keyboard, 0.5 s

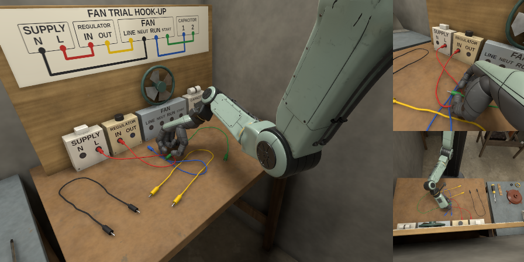R -118 449 643, -24 89 -39, -84 0 54, 8, tips 23 37 128, 24 75 130, 8 52 89, -13 48 79. Base. Camera 465, -2 48 88, 100 4 0

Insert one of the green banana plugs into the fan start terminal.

> a1 f14 s1 thumb 0 0 2 index 0 1 2 middle 0 0 1 ring 0 0 1
